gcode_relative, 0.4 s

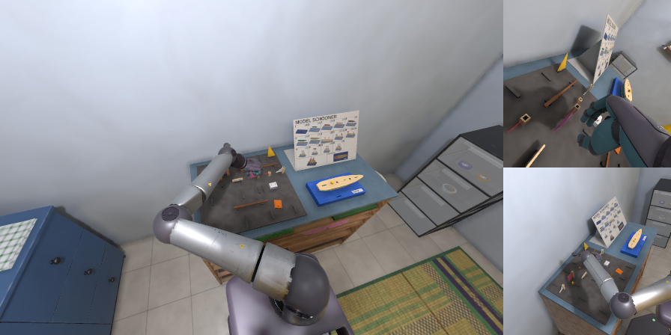R 609 -40 97, 1 -7 -100, 16 -99 7, 20, tips 15 29 125, 24 64 125, 6 64 126, -10 40 66, -21 39 59. Base. Head -16 47. Camera 36 134 812, 64 -19 -74, -27 -96 0

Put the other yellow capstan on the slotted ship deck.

G91 G1 X36.7 Y86.1 Z-6.0 A-0.3 B0.0 C-4.5 S20.3
